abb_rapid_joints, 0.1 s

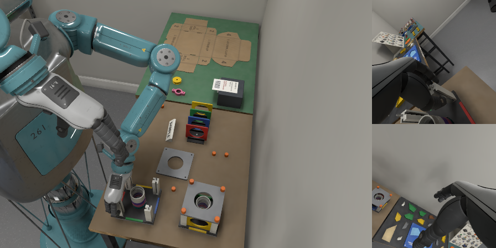R joints 120 31 -60 103 86 -115 68, 413 -138 592, 0 0 -100, 100 0 0, 96, tips 15 -12 123, 21 106 124, 4 106 125. L joints 81 20 -116 111 43 -34 37, 320 -39 94, -1 0 -100, -22 98 0, 34, tips 15 -22 125, 22 -71 125, 4 -71 126. Torso joints 390. Base. Camera 663 -356 997, -23 61 -76, 92 39 3
T_ROB_R: MoveAbsJ [120.0,31.4,-60.3,102.8,85.6,-115.2,67.9], vmax, fine, tool0;
T_ROB_R: g_MoveTo 96.0;
T_ROB_R: Set_thumb [15.0,-12.0,123.1];
T_ROB_R: Set_index [21.2,105.6,124.3];
T_ROB_R: Set_middle [4.0,106.3,125.3];
T_ROB_L: MoveAbsJ [80.5,19.8,-116.2,110.7,42.7,-34.0,36.9], vmax, fine, tool0;
T_ROB_L: g_MoveTo 33.7;
T_ROB_L: Set_thumb [15.3,-22.5,124.5];
T_ROB_L: Set_index [21.5,-71.0,125.4];
T_ROB_L: Set_middle [4.1,-71.4,125.7];
Set_torso [389.8];
Set_base [0.0,0.0,0.0];

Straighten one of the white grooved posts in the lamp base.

T_ROB_L: g_MoveTo 31.0;
T_ROB_L: Set_thumb [15.4,-25.9,124.5];
T_ROB_L: Set_index [21.5,-68.5,125.4];
T_ROB_L: Set_middle [4.1,-68.5,125.7];
